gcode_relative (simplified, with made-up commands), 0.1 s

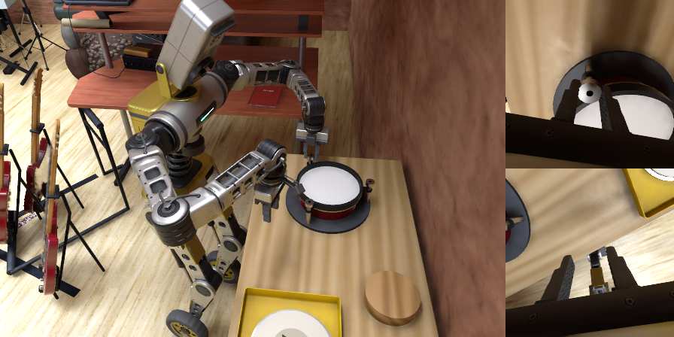R 388 -156 223, 0 0 -100, -1 -100 0, 44. L 376 248 116, 0 0 -100, 99 14 0, 27. Base. Camera 691 -867 1060, -34 67 -66, 91 42 -3

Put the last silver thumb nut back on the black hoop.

T2 G91 G1 X0.0 Y0.0 Z0.0 A0.0 B0.0 C-11.4 S17.9
